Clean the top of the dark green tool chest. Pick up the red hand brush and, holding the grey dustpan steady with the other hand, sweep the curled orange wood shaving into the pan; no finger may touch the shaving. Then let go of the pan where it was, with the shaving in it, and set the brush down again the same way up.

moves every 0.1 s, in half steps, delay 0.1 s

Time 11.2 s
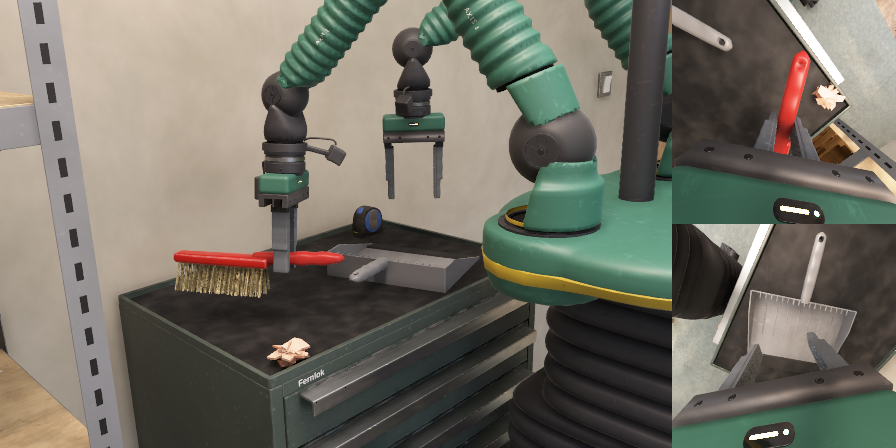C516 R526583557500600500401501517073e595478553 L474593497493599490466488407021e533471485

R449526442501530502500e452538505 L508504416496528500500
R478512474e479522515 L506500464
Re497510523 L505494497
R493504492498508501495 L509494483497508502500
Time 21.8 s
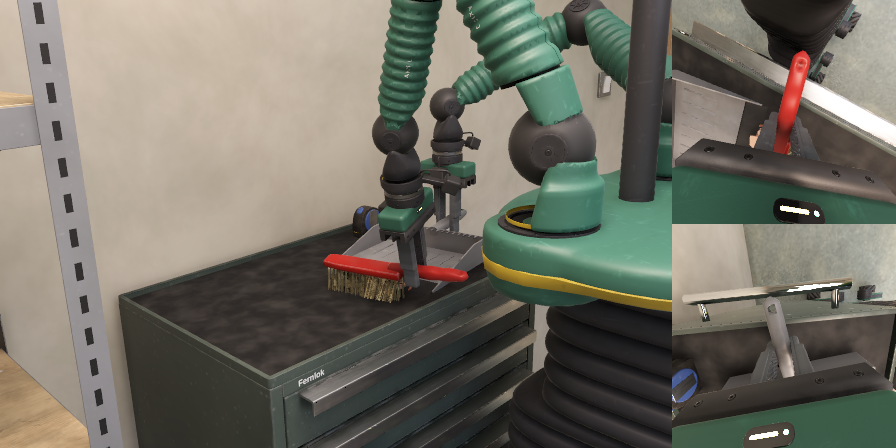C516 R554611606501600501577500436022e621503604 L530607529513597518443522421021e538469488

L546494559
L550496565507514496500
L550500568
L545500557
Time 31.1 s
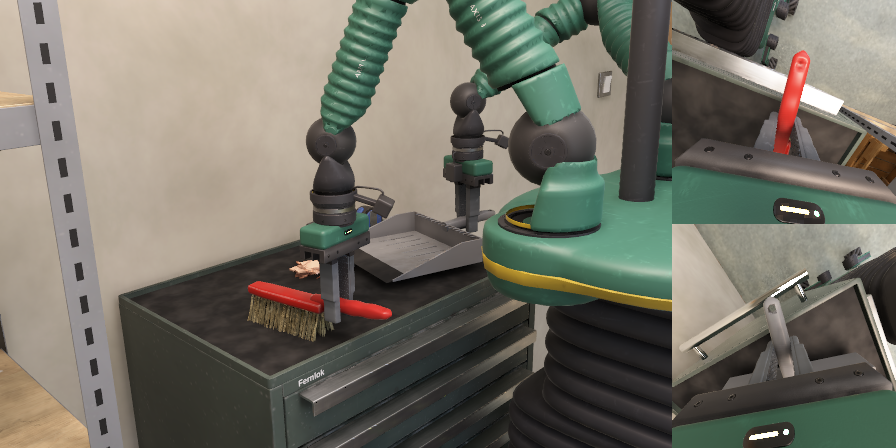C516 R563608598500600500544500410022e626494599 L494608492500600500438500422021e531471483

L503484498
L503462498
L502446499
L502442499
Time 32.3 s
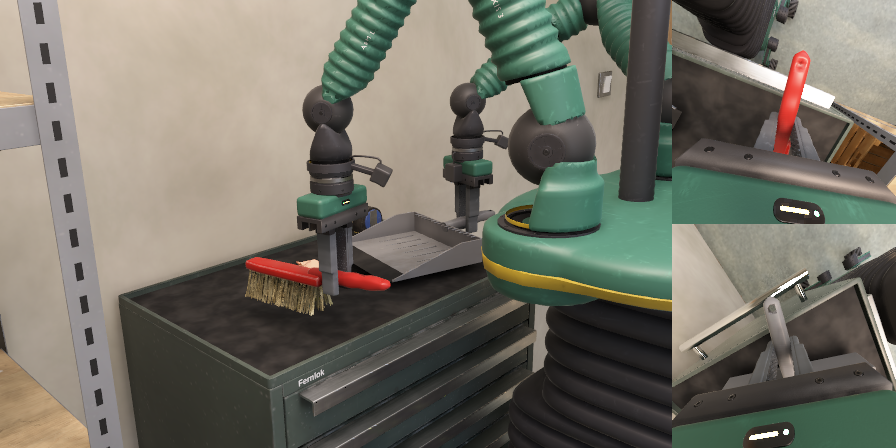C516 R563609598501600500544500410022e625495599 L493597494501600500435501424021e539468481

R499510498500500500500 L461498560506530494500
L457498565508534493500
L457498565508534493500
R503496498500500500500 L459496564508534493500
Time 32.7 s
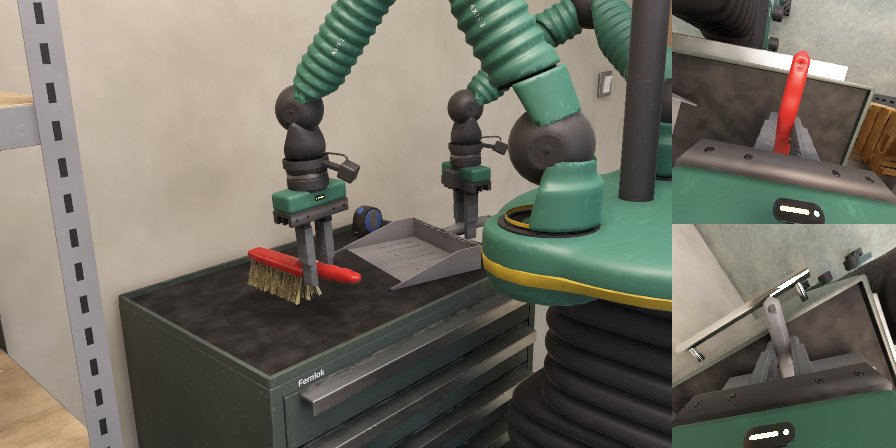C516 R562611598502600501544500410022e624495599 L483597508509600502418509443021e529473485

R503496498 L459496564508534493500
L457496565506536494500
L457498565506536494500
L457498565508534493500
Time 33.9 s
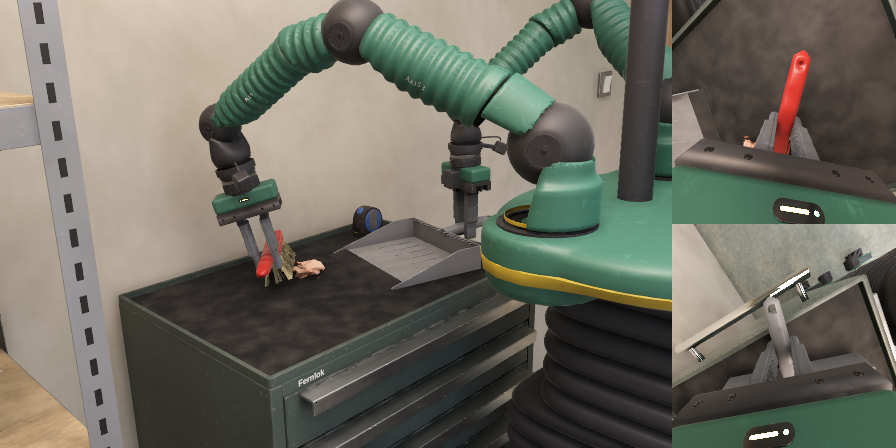C516 R562611598502600501544500410022e624495599 L468607539524597500403524499021e507500500

L584498497503480501500
L587494497502470499500
L586494500502466499500
L580494506502468499500
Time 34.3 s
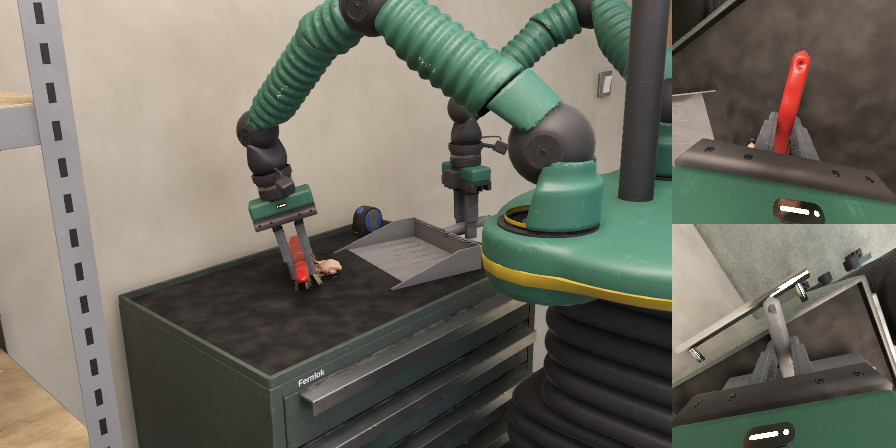C516 R562611598502600501544500410022e624495599 L485608539523597505405524480021e515489498

L573494510502472499500
L567494516501480497500
L563494521501486497500
L560494523502488499500
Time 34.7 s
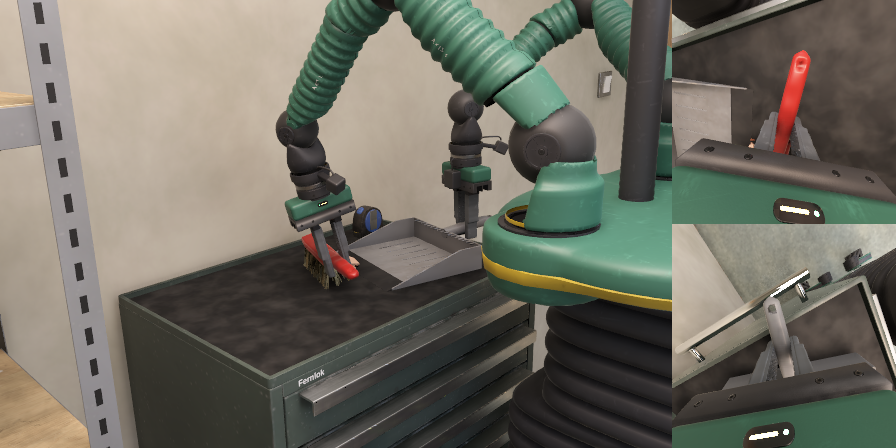C516 R562611598502600501544500410022e624495599 L498607542522597509409524466021e522483499

L562496522502488499500
L563494523501492497500
L566494526500496496500
L574496531
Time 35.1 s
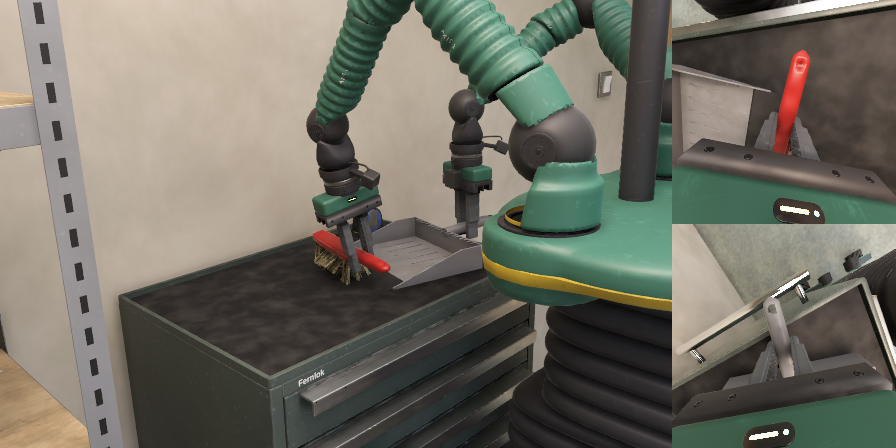C516 R563611598502600501543500410022e624495599 L508606546518598512414522454022e529479500

L574500535500510493500
L571500537
L560496530
L555494523
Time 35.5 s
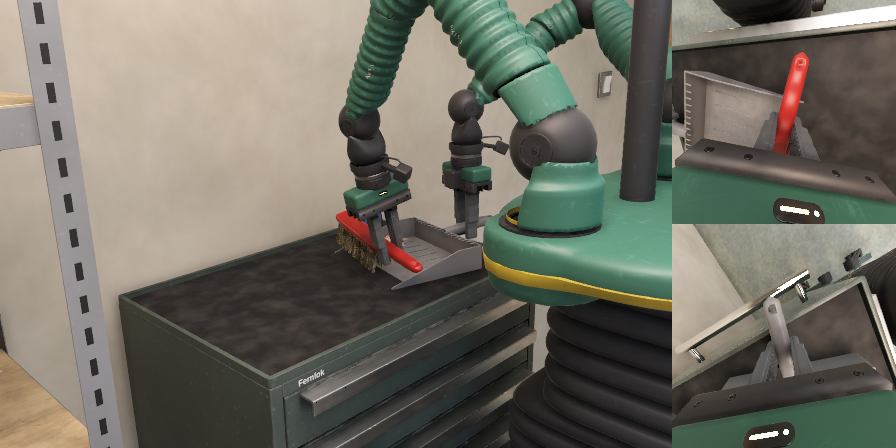C516 R562611598502600501544500410022e624495599 L522606553521597511413523456021e533478504

L544490516502504499500
L516474504501502502500
L487456494499500505500
L465442481496500509500
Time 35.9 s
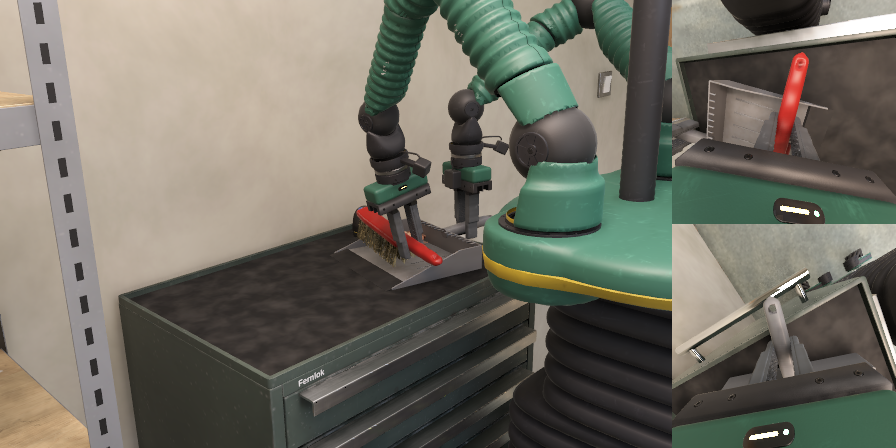C516 R562611598502600501544500410022e624495599 L528603556521597510413523457021e537476503

L451438473496500509500
L432454464498500508500
R501496497500500500500 L415476455499500505500
R498496497 L406490451499500505500
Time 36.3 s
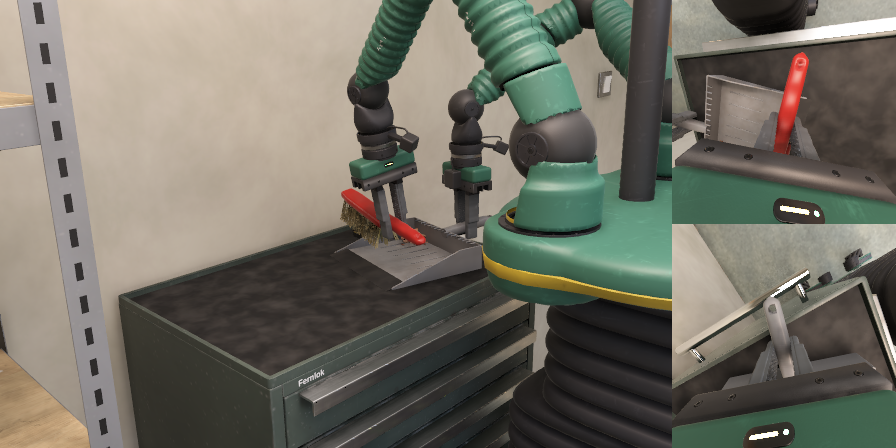C516 R563611598502600501544500410022e623495599 L517593550515599507412517457021e538473497

L406494451
L406492451500500504500
L408490450500500504500
L409490452499500505500
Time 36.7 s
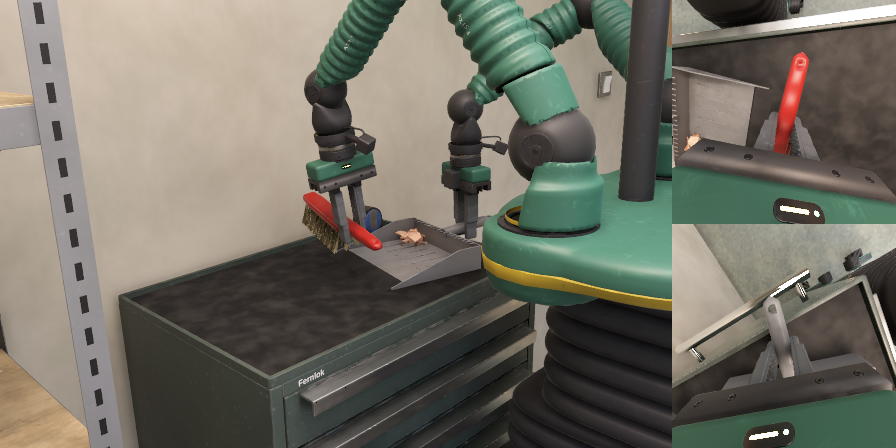C516 R562611598502600501544500410022e623495599 L497592540513599506411515457021e531475495

L409492452
L407492453499500505500
R502496499 L409492452
L412490454500500504500
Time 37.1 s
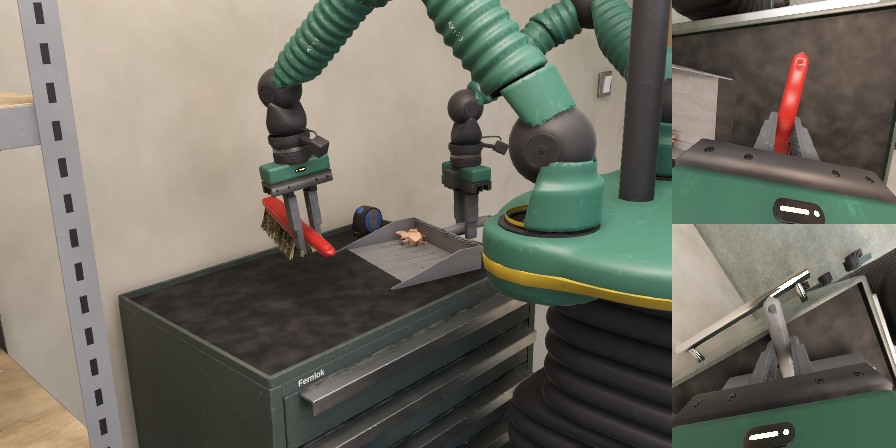C516 R562611598502600501544500410022e623495599 L477592530511599505411512457021e523479493

L419490457500500504500
L436492466
L455494475500498504500
L478494487
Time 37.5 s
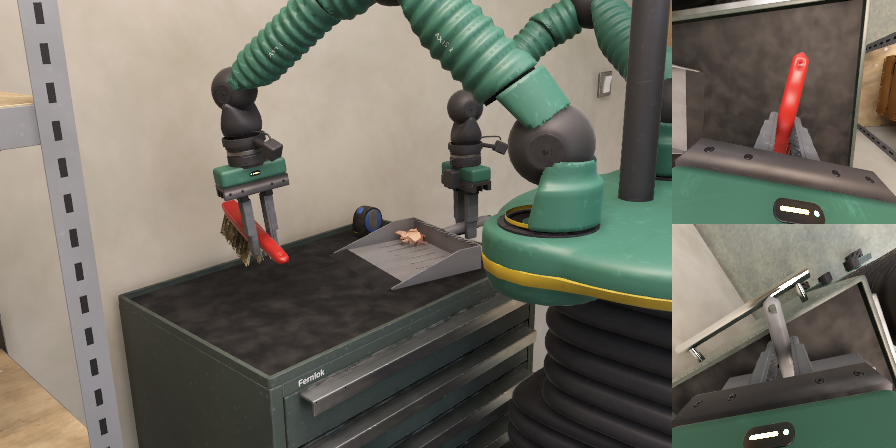C516 R562611598502600501544500410022e624495599 L460591522510599504411510456021e516484491

hold
hold
hold
hold
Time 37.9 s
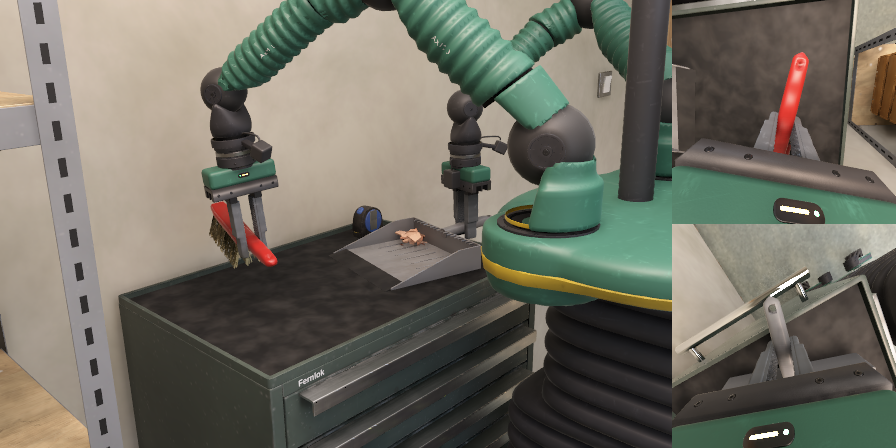C516 R562611598502600501544500410022e623495599 L459591521509600504411510456021e516484491

L503494501501500502500
hold
L505494501
hold
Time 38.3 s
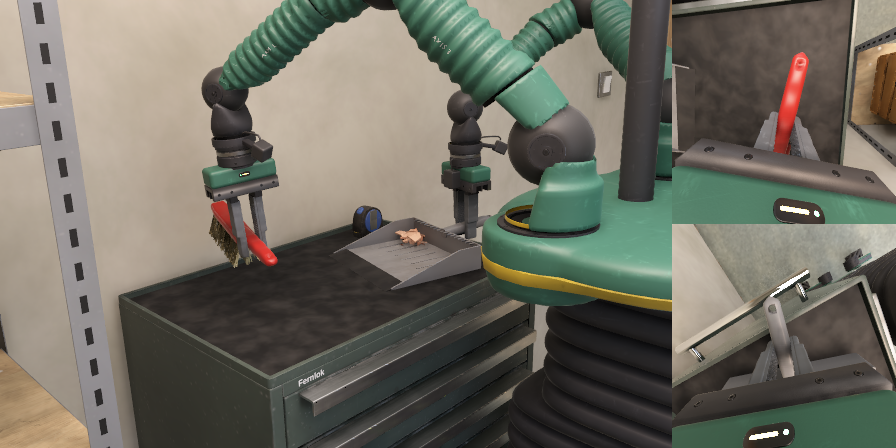C516 R562611598502600501544500410022e623495599 L459590522508600504411509456021e516484491

hold
hold
R503480489499506503500
R504466475499514505500
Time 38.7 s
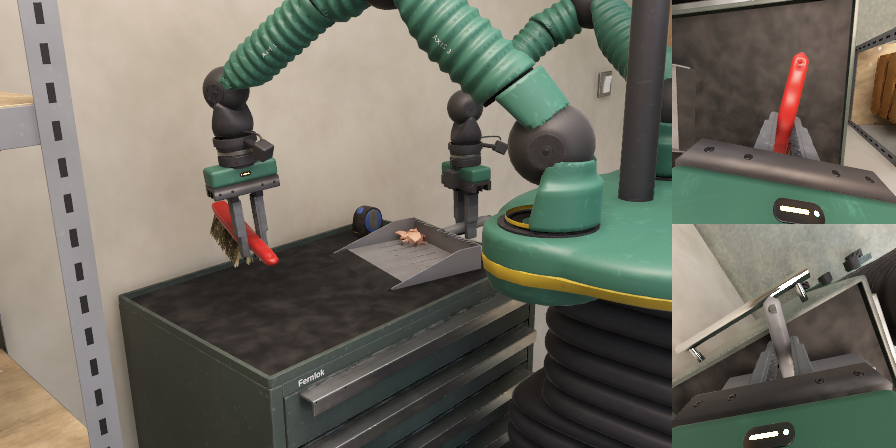C516 R562609597501600501541500409022e624494598 L459591522508600504411509456021e517484491

R500466444497532506500
R497480416498548504500
R489490402498556501500e459472462
R479492398497556502500e452480461 L501496497
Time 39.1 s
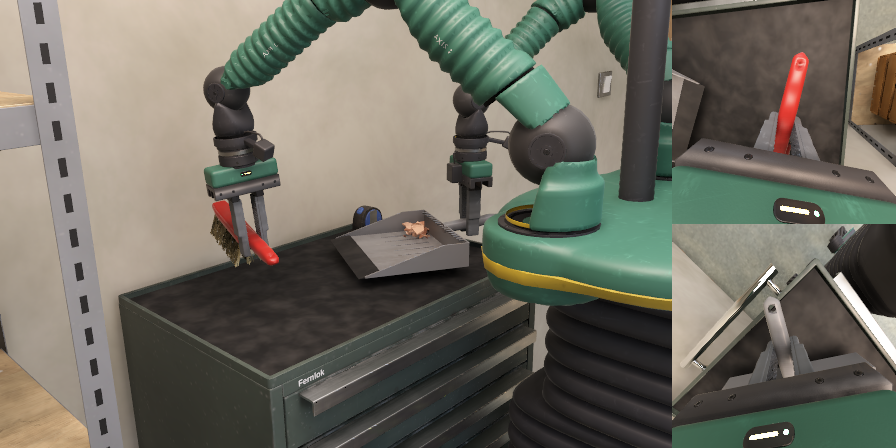C516 R560606580500600501507501400022e619486590 L460590522508600504411509456021e517484491

R473494400497556502500e448484459
R470496402497558502500e444490456
R465496405498558504500e444494456
R460496410498558504500e443498455
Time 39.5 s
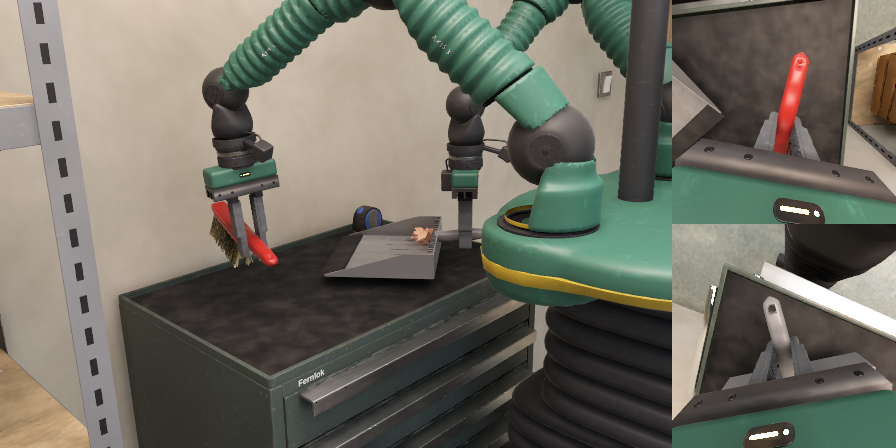C516 R554606562501600501469501405022e607483580 L459591522508600504411509456021e517484491

R456496414498556504500e443502455
R452494419498556504500e447506454
R448494428499556505500e450510455
R446494437500558504500e451514457
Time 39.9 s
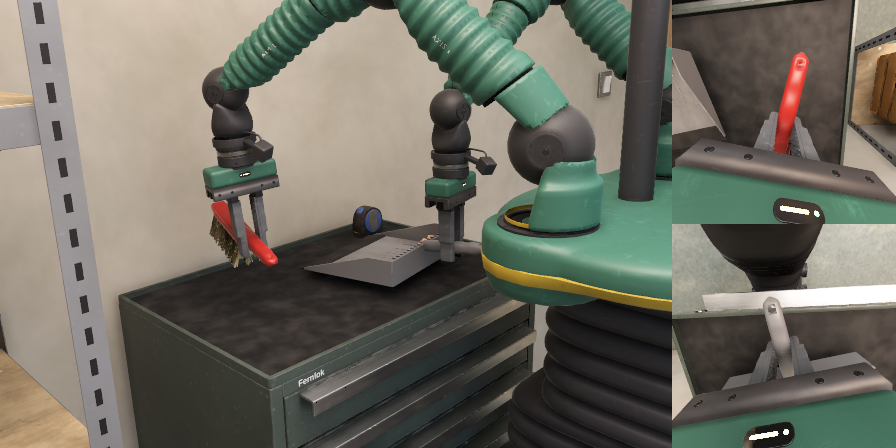C516 R544606545501600500432500427022e595484570 L459591522508600504411509456021e517484491

R444494445500558504500e453518460
R444496452500556504500
R443496466500556504500
R444496475500558504500
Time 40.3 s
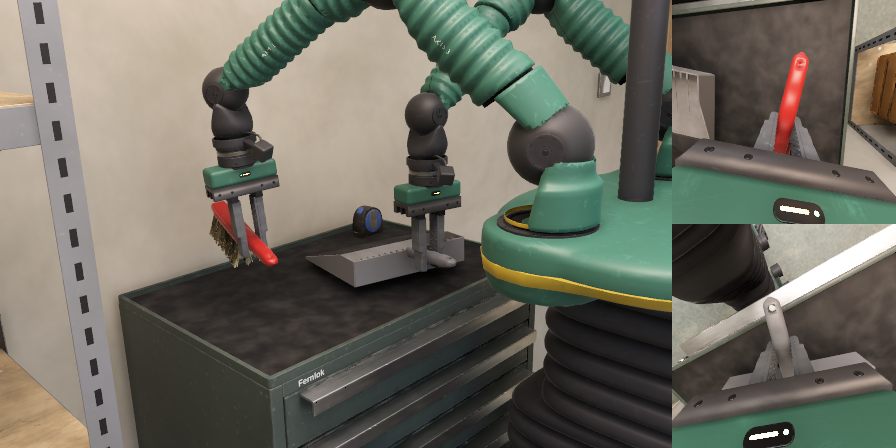C516 R529606534501600499405500468022e586488563 L459591522508600504411509456021e517484491

R444494484502558503500
R448494494502556503500
R449496505502556503500
R453498514501558502500e473528486
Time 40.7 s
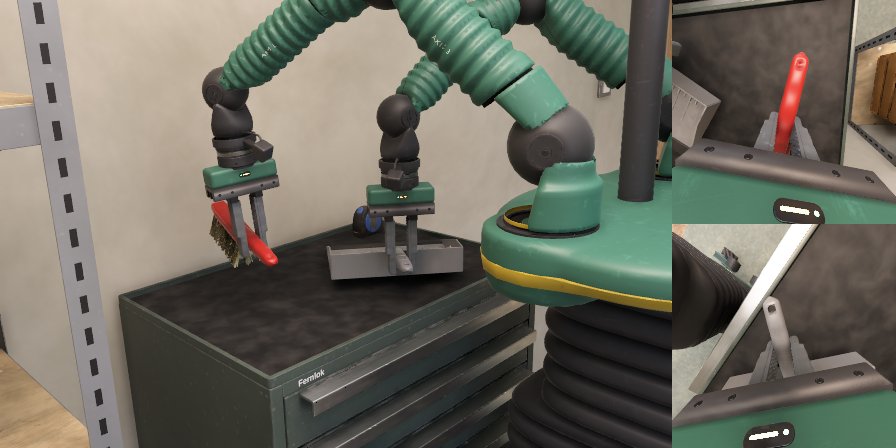C516 R519606533500600499400500505022e580493557 L459591522508600504411509456021e517484491

R455502522501556502500e474530492
R461506528501552502500e475530494
R471506526504540502500e481524495
R482504520504528502500e486520499
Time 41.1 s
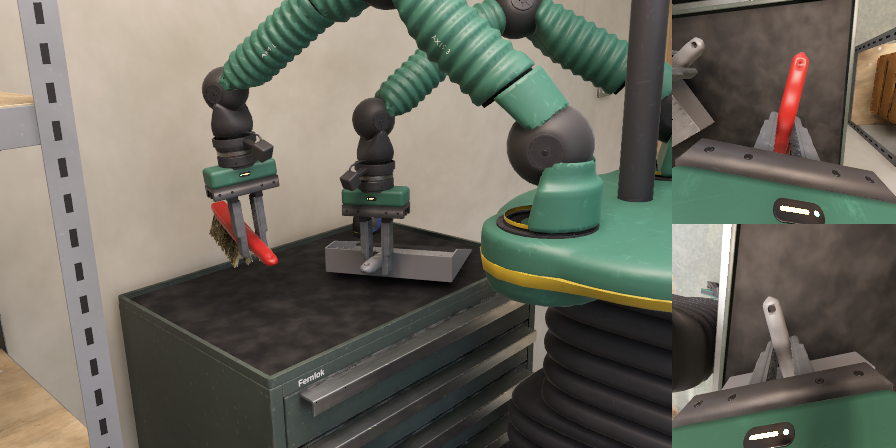C516 R510608538500600498409501542022e576498556 L459591522508600504411509456021e517484491

R493500511503514501500e489516502
Re493510500
R504494500504500500500
hold
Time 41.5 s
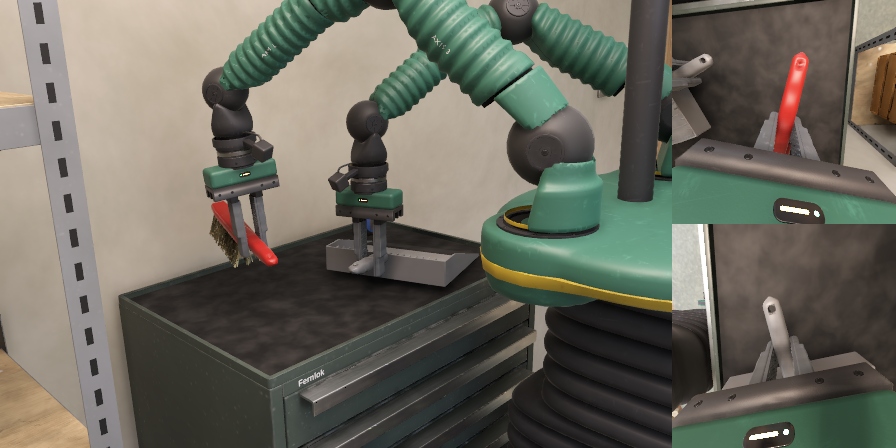C516 R509608540499600499412500548022e575499557 L459591522508600504411509456021e517484491

hold
hold
R505502501
R505510501
R504514500
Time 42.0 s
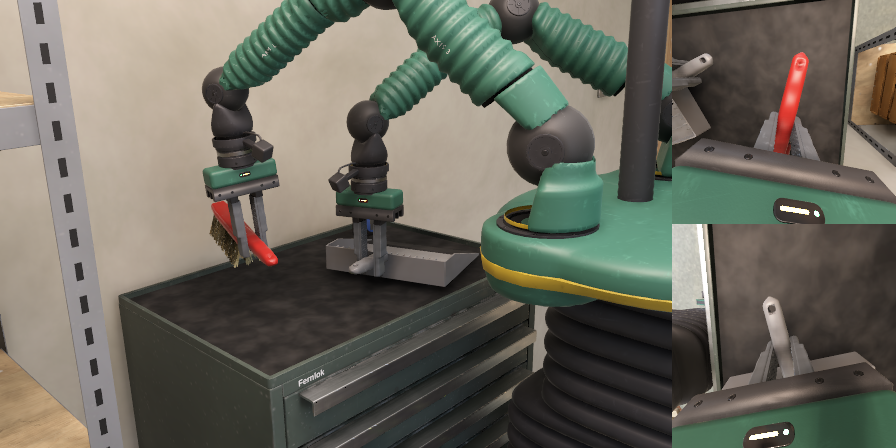C516 R509609540499600500412499547022e574500557 L459591522508600504411509456021e517484491

R504512500503500498500
hold
R504500500498500501530
hold
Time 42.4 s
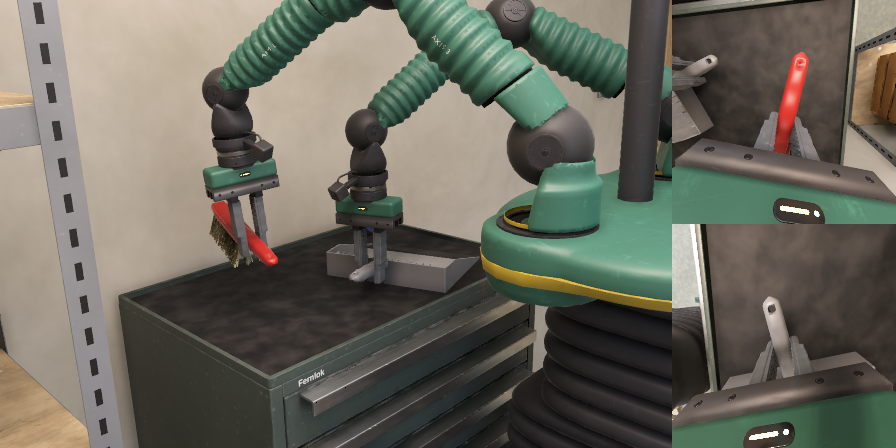C516 R509612540501600501412500547022e573501556 L459591522508600504411509456021e517484491

R504498500
hold
hold
hold
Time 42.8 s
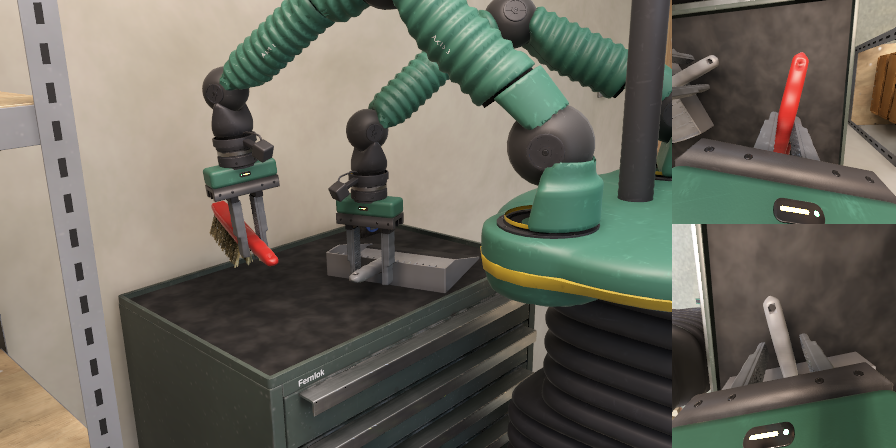C516 R509612540500600500412500548052e573502556 L459591522508600504411509456021e517484491

R503494501500500500505
R503472501
R505448501501500502506
R515426505
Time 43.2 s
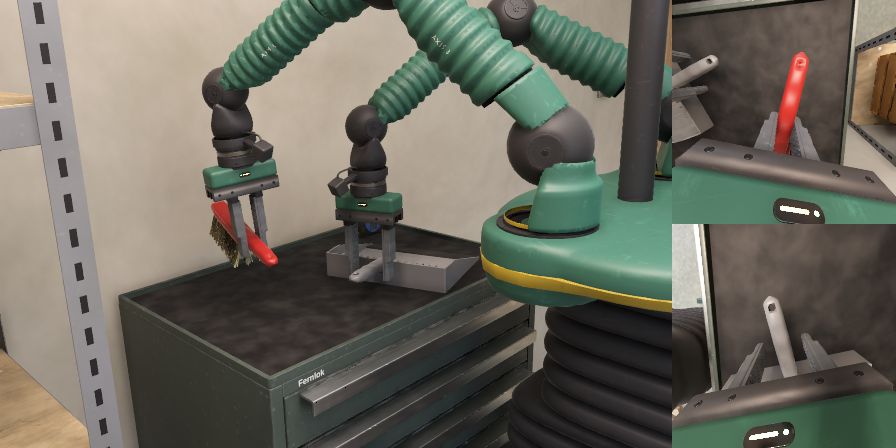C516 R509605540500600500412499548063e575499556 L459591522509600504411509456021e517484491

R530418515500500500503e539454514 L504494502501498502500
R555430535 L505492516501486502500
R580452553499500498503 L509492534500472500500
R593464563 L511492554498456497500
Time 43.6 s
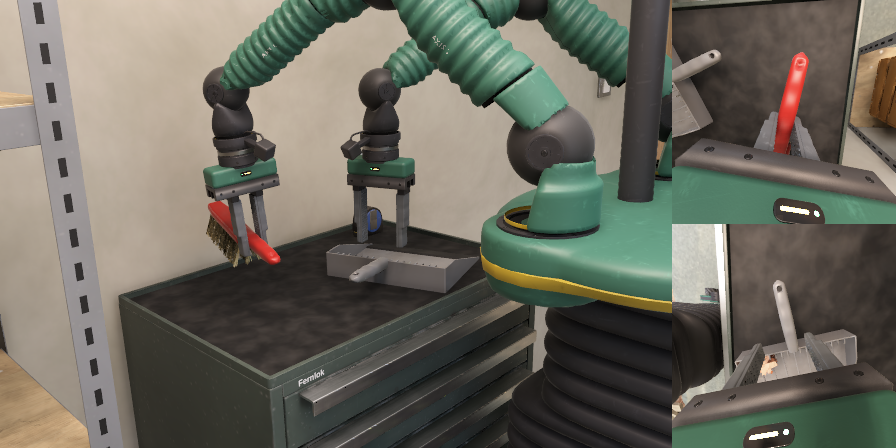C516 R521593548499600500412499547069e587486560 L460590526509600504418509443021e517484493

R597466566499500498504 L510492568497446495500
R598466563 L509494574497440495500
R597466561499500498503e581456510 L509494574498440497500
R596466560e579460504 L511494573498438497500
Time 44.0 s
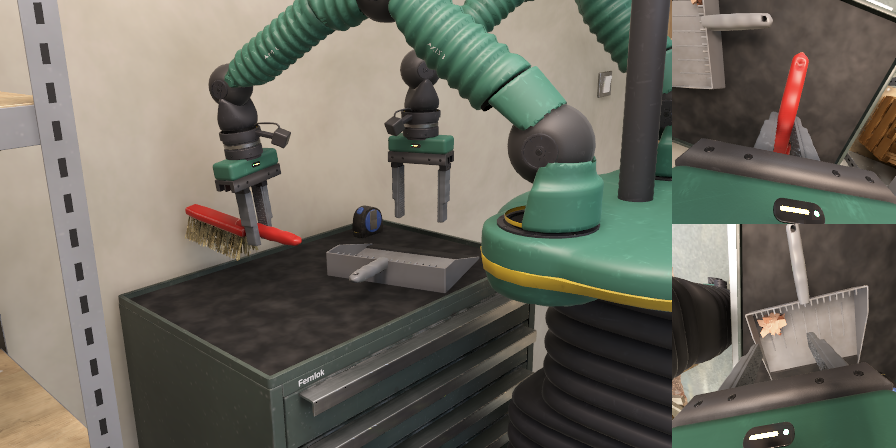C516 R540586561499600500412499547076e604475562 L461590542511599505451510413021e517489502

R595466562502500499503e577464492 L511494573498438497500
R594468561 L511496573498438497500
R590470558499500498500 L511498573498438497500
R571474546 L509500574498438497500
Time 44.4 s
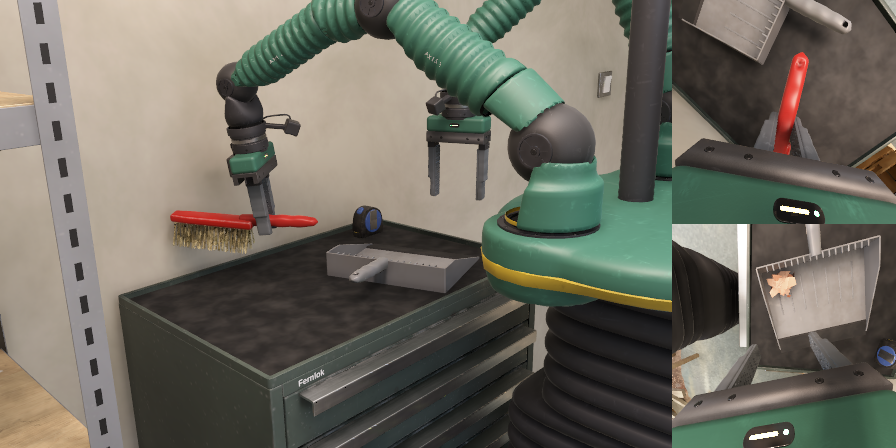C516 R559580574499600500412499547079e620467558 L463590557512599507495508400021e517496511

R550480533 L509502574498438497500
R526490517 L509504574497438495500
R512496505 L507504575497438495500
L507506575498438497500
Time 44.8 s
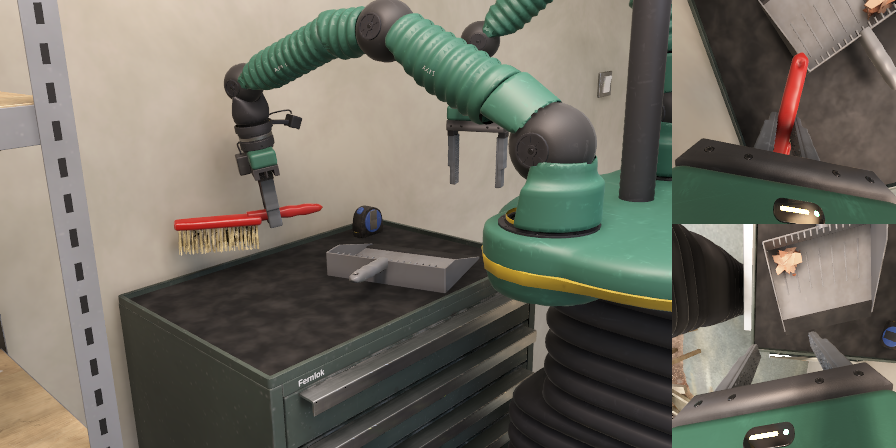C516 R563579577499600500412499547079e625465555 L464592571513599509535504406021e517506519

L508508572496440498500
L509524558498450497500
L507542540499464498500
L502548520500482500500
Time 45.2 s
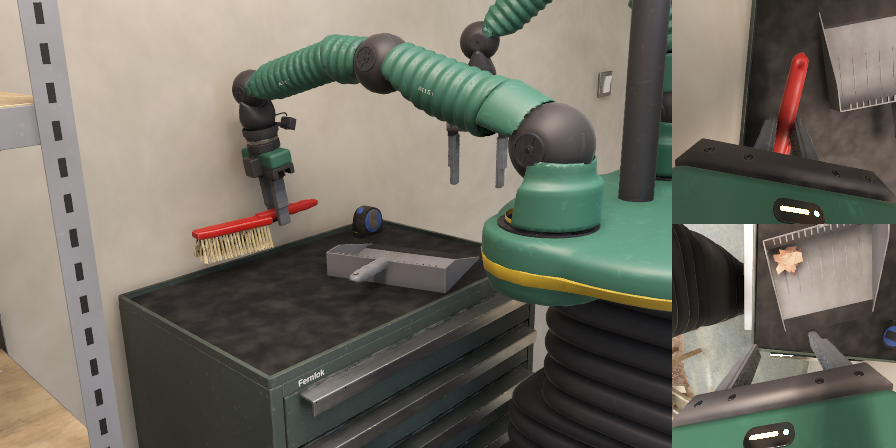C516 R563579577500600500412500547079e624465555 L466599584513599512567500426021e516518525

L501540506
L502522496
hold
hold
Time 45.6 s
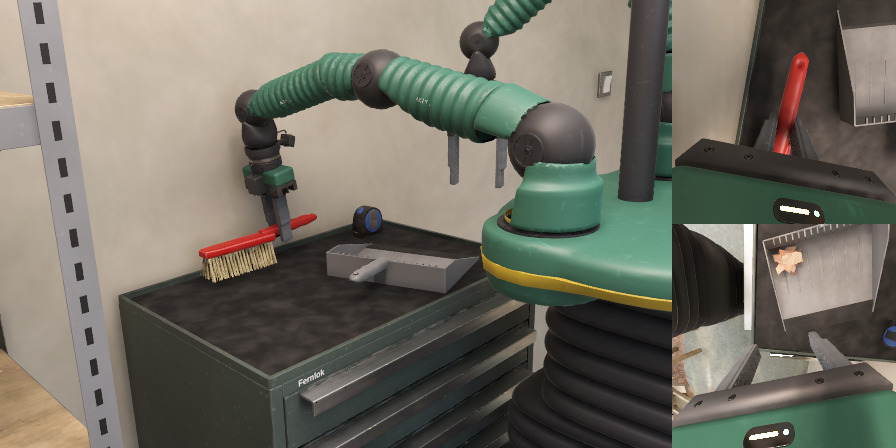C516 R563579577500600500412500547079e624465555 L465604585512598512568501426021e515521526

L503494498498498501500
hold
L503496498498500501500
hold
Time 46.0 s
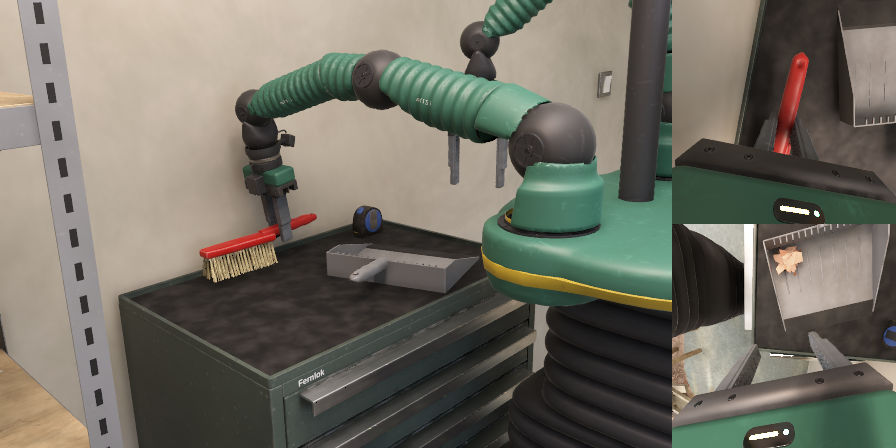C516 R563579577500600500412500547079e624465555 L465604585512599512568500427021e515521526

L502496496
L502500496
L502506496
L503506498
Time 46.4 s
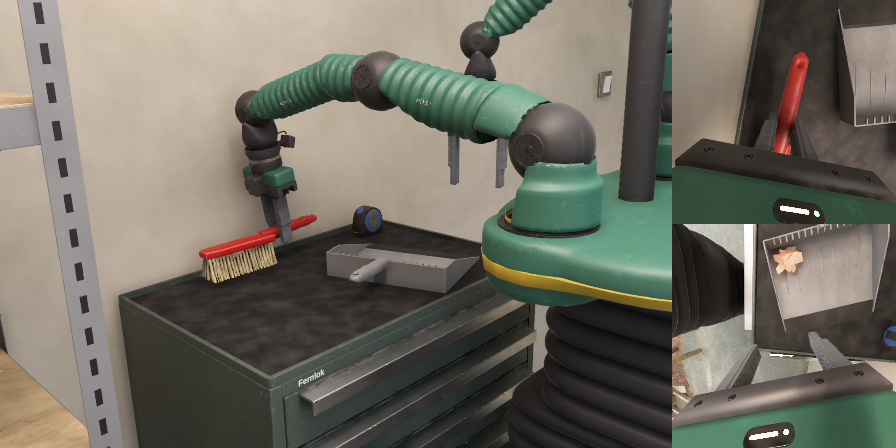C516 R563579577500600500412500547079e624465555 L465605585512599512568500427021e515522526

L503506498
L503506498
L503506498
L503504498
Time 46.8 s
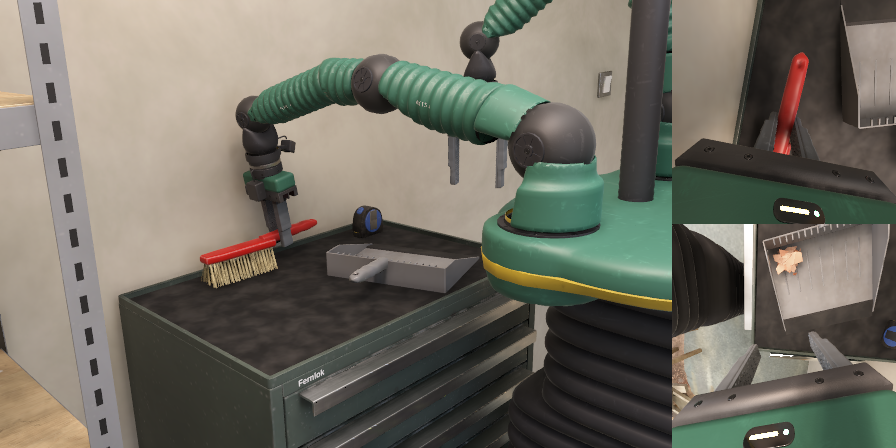C516 R563579577500600500412500547079e624465555 L465608585512599512568500427021e515523526

L502506496
L502506496
L503494498
hold
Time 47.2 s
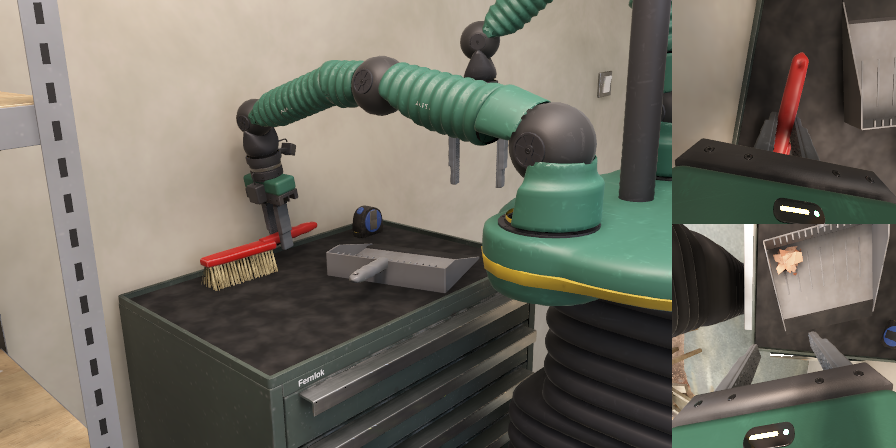C516 R563579577500600500412500547079e624465555 L466608585512599511568500427021e515524526

hold
hold
hold
hold
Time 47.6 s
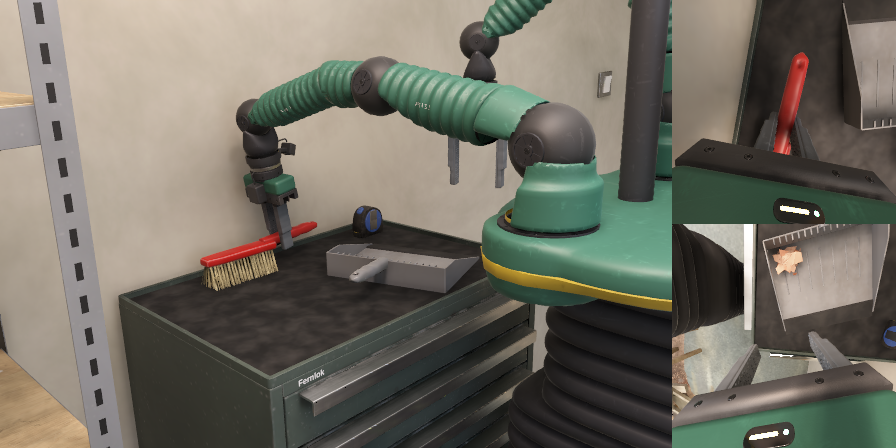C516 R563579577500600500412500547079e624465555 L465608585512599512568500427021e515524526

L502496496498500501510
L502498496498500501509
L502498496
hold
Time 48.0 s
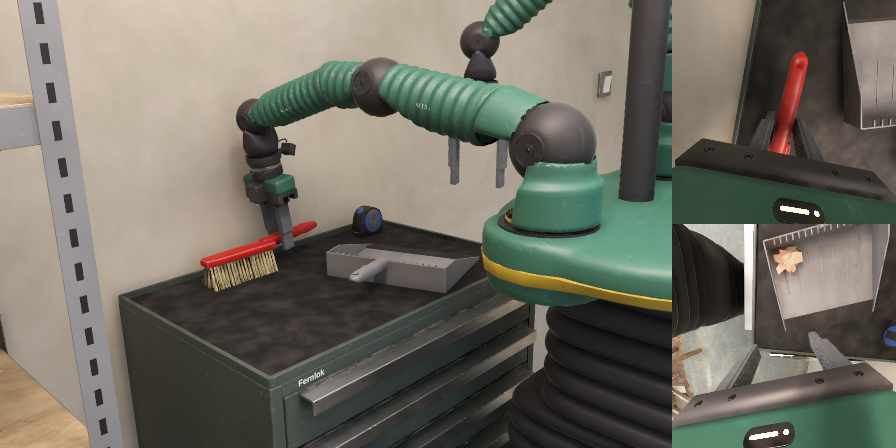C516 R563579577500600500412500547079e624465555 L465608585512599511568500427030e515524526

L503496498500500500520
L503484498
L503462498500500500528
L505440497
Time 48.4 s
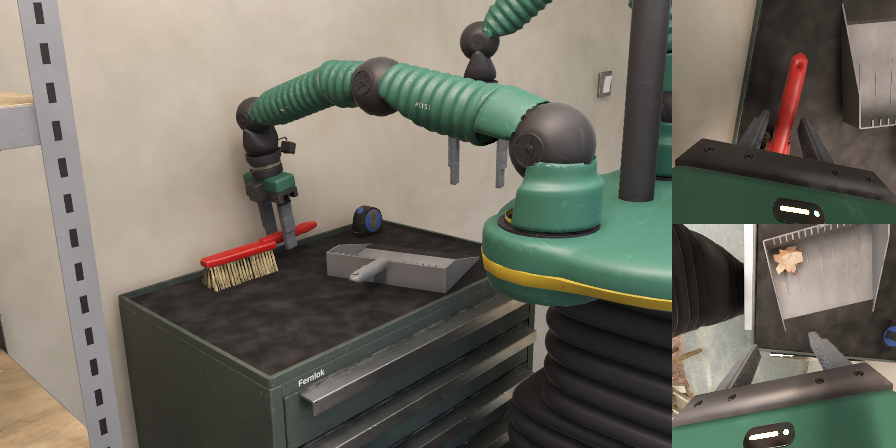C516 R563579577500600500412500547079e624465555 L465605585512599511568500427061e515523526

L506426494500500500510
L518418483
L535416465500500500510
L549418453
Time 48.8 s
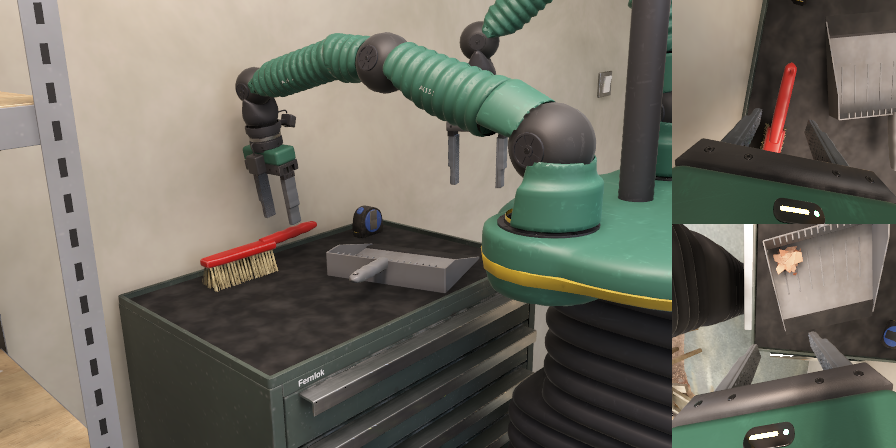C516 R563579577500600500412500547079e624465555 L470587580512599511568500427081e519508523

L551420449500500500504
L543432456
L532450467
L518470480
